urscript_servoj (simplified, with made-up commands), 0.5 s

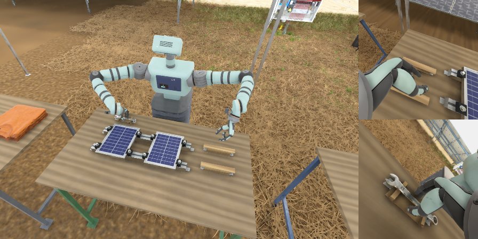R joints 80 77 -83 114 -101 115 14, 347 -284 24, 0 -1 -100, -100 1 0, 34, tips 13 16 104, 18 63 105, 4 63 105. L joints 96 106 -88 101 -83 59 -122, 520 397 191, 13 -72 -68, -67 -57 47, 15, tips 13 -20 104, 13 -59 105, 5 -37 62. Torso joints 206. Base. Camera 1224 291 966, -71 -13 -70, -20 98 3
right: servoj([1.3957, 1.3376, -1.4432, 1.9894, -1.7708, 2.0031, 0.2432])
right: rq_move(148)
right: set_thumb([0.013, 0.016, 0.104])
right: set_index([0.018, 0.063, 0.105])
right: set_middle([0.004, 0.063, 0.105])
left: servoj([1.6829, 1.8436, -1.5364, 1.7659, -1.4434, 1.0363, -2.1271])
left: rq_move(207)
left: set_thumb([0.013, -0.020, 0.104])
left: set_index([0.013, -0.059, 0.105])
left: set_middle([0.005, -0.037, 0.062])
set_torso([0.206])
set_base([0.000, 0.000, 0.0000])

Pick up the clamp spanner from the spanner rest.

right: servoj([1.3946, 1.3376, -1.4422, 1.9919, -1.7710, 2.0011, 0.2466])
right: rq_move(229)
right: set_thumb([0.013, 0.029, 0.104])
right: set_index([0.018, 0.049, 0.105])
right: set_middle([0.004, 0.049, 0.106])
left: set_middle([0.005, -0.037, 0.061])
set_base([0.000, 0.000, 0.0007])
